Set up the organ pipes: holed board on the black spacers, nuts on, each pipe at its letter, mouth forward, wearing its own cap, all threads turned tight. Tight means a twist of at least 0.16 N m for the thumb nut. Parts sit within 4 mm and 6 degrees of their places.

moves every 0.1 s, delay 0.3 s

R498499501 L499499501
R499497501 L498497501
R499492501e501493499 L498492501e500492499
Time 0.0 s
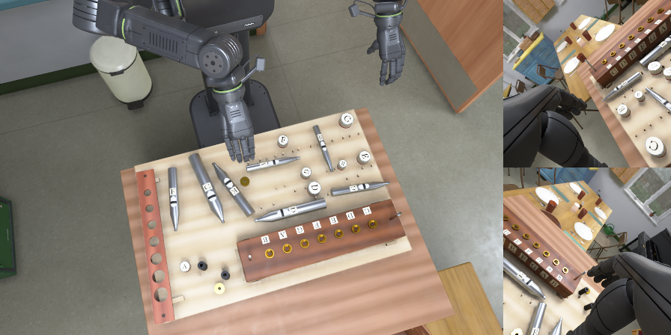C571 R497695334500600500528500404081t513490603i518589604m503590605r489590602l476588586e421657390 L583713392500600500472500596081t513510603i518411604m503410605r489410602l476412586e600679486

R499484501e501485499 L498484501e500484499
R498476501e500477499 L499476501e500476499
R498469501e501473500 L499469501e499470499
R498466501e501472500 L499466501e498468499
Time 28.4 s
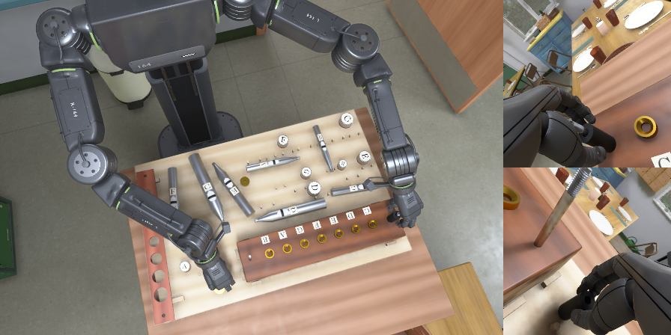C571 R483770263500600500551500414015t513525604i520553605m505552605r492534554l482533549e408707323 L598752301502600497449504586029t513481605i520440606m505439606r492465553l482467547e563695393

Rt502513496r500500498l500500498 Ll501500501
Lr500501501l500500501
Ri499493498r500500498l500500498 Ll500500502
hold
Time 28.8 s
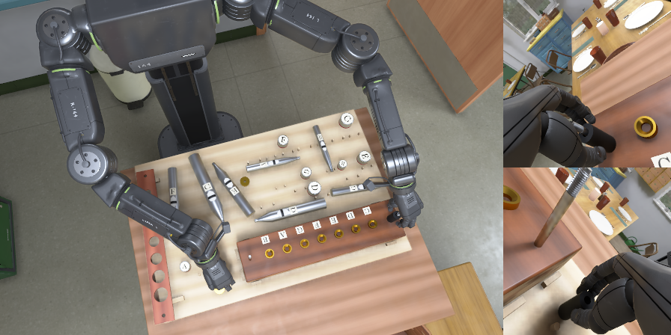C571 R483770263500600500551500414014t512525604i520553605m506552605r492534551l483533547e408707323 L598752301502600497449504586029t512481605i520440606m505439606r492466555l482467548e563695393

Ri499492498r500501498l500501498
Rt502514496
Rr500501499
Rt502515495i498492497m499493497r500501499l500501499 L499497501t500502500i500498500m500499500
R498491501i498491497 L498489501t500508500i500493500m500493500
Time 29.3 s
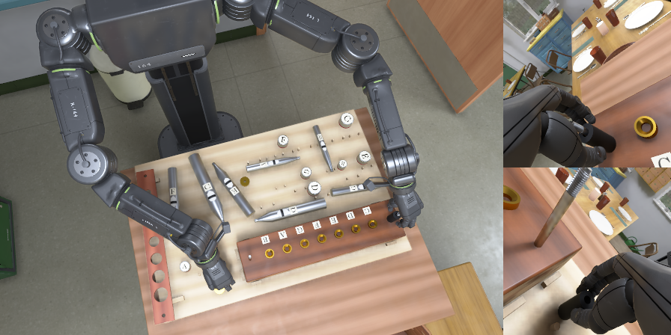C571 R483770263500600500551500414014t513525604i520553605m506552605r492534549l482534544e408707323 L598752301502600497449504586029t512482605i520440606m505439606r492467556l482467550e563695393

R499482501 L496480501500501500500t500513500i500487500m500488500
R499472502t502515495r499501499 L485472502500506500500t500517500i500484500m500484500
R501465503t502516495 L472468504501511500500i500488499m500488499
R506455506 L455471507501517500500
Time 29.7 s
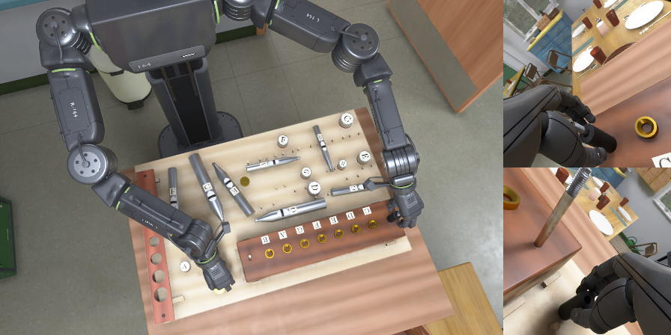C571 R483769263500600500551500414014t513526604i520553605m505552605r492535548l482535543e408707323 L598752301502600497449504586034t512484605i520437606m505437606r492467556l482467550e563695394

R513446510i498490497m500493497 L443479511501521500500e508489519
R520440513 L435486516501523501500i500499500
R525439516t501517494e517469497 L432491520501524501500
R529441518e522469500 L432495524501525501500
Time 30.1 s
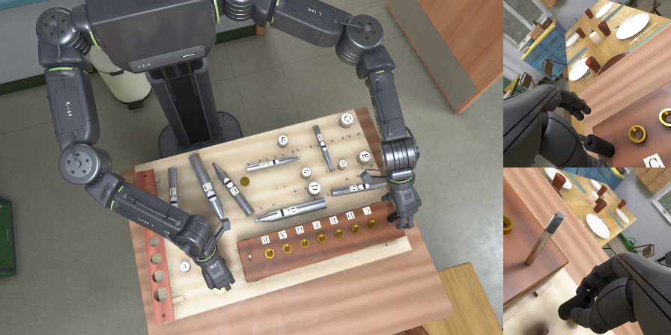C571 R483759263500600500551500414014t514526604i520553605m505552605r491536547l482535543e405702321 L591742301502600498458503591065t512500605i520422605m506422605r492467556l482467550e566691398

R530447519e526470502 L432498527501525501500
R526464517e525481504 L434500530501525501500
R519482514 L435502533501524501500
R510495508 L437504536501524501500
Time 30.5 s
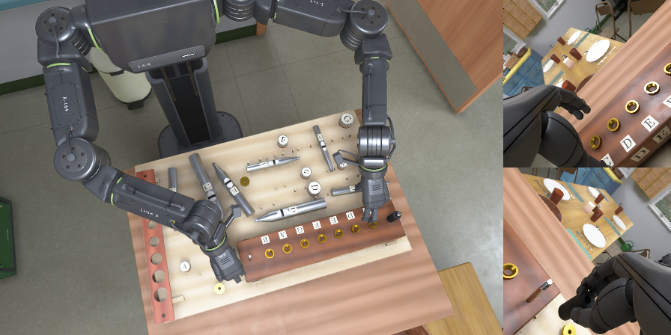C571 R490741267500600500551500414014t513526604i520553606m505552605r491536547l482535543e409692319 L572739306502600498480503598067t512501605i520421605m506421605r492467556l482467550e568688406

R504499504 L438506538502525501500
R500500502 L440509540502525501500
L445513540502523501500
L457515533501519501500
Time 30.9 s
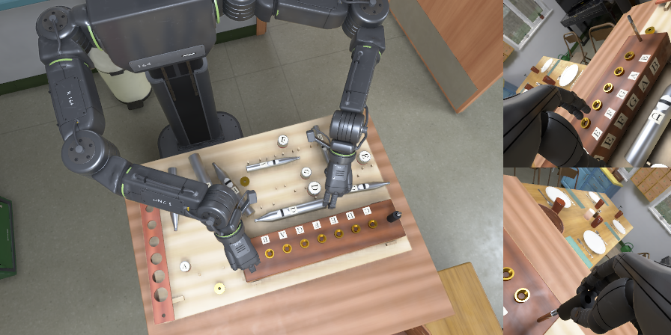C571 R499730273500600500551500414013t513526604i520553606m505552605r491536547l482535543e415687320 L548739317502600498512502599067t512501605i520421605m506421605r492467556l482467550e569688413

L470516524501515501500
L483512514
hold
Rt500516495i499489496
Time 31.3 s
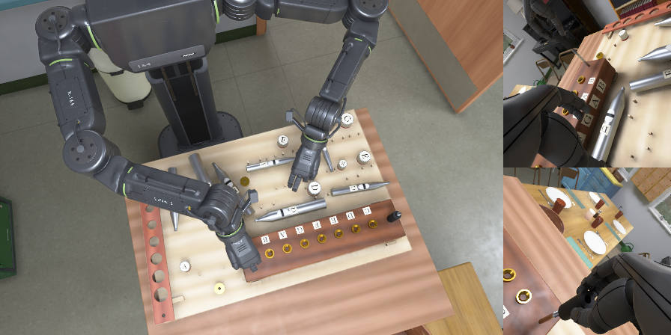C571 R500730273500600500551500414013t513526604i520553606m505552605r491536547l482535543e416687321 L530743329501600499537500593067t512501605i520421605m506421605r492467556l482467550e570688418

hold
hold
hold
hold
